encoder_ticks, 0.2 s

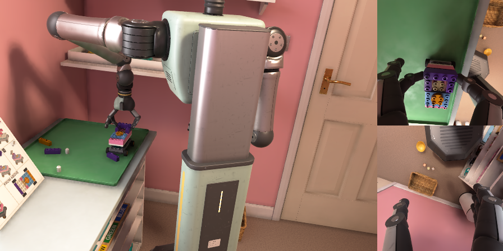R joints -13 3 -15 128 -1 -115 -74, 348 -157 92, 0 0 -100, 0 100 0, 126, tips 0 -75 145, 23 74 147, 0 74 147, -23 74 147. L joints 93 45 -122 119 -61 -15 -135, 417 220 102, 4 -1 -100, -43 -90 -1, 57, tips 0 38 138, 23 -78 145, 0 -36 140, -23 -77 145. Torso joints 755. Base. Camera -959 452 716, 85 -34 -39, -33 -94 9
1895,2083,1881,3509,2035,745,1207,126,0,-75,145,23,74,147,0,74,147,-23,74,147,3102,2561,662,3405,1354,1879,507,57,0,38,138,23,-78,145,0,-36,140,-23,-77,145,755,0,0,2048

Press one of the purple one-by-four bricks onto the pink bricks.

1895,2083,1880,3509,2035,745,1207,126,0,-75,145,23,74,147,0,74,147,-23,74,147,3102,2563,661,3410,1354,1876,509,42,0,15,131,23,-78,145,0,-1,128,-23,-78,145,755,0,0,2048
